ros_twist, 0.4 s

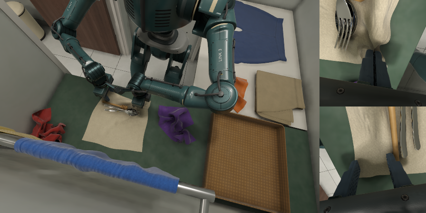R 366 -119 811, 1 1 -100, 99 15 1, 45. L 341 65 826, -1 1 -100, -99 -15 1, 1. Base. Camera 577 235 1530, -34 -11 -93, -41 91 5

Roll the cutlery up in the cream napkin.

right_twist: {linear: {x: -0.001, y: -0.001, z: -0.029}, angular: {x: 0.00, y: 0.00, z: 0.00}}
right_gripper: {position: 0.045}
left_twist: {linear: {x: 0.000, y: 0.000, z: 0.000}, angular: {x: 0.00, y: 0.00, z: 0.00}}
left_gripper: {position: 0.000}
cmd_vel: {linear: {x: 0.000, y: 0.000}, angular: {z: 0.000}}
